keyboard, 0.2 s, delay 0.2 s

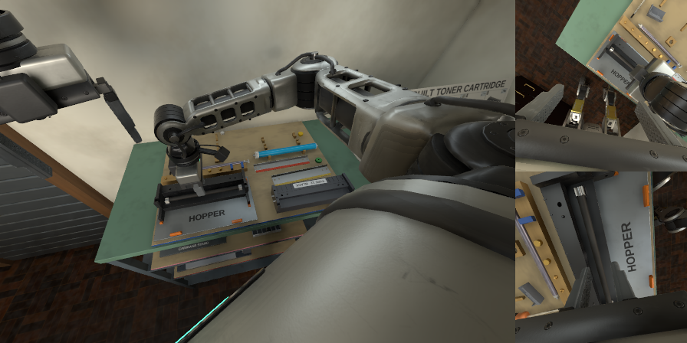R -163 409 274, 0 100 0, 21 0 -98, 30. L -251 181 188, 0 100 0, 79 0 61, 110. Base. Head -38 51. Camera 498, 0 78 63, 100 0 0

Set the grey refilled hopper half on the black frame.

R> d52 w3 z30
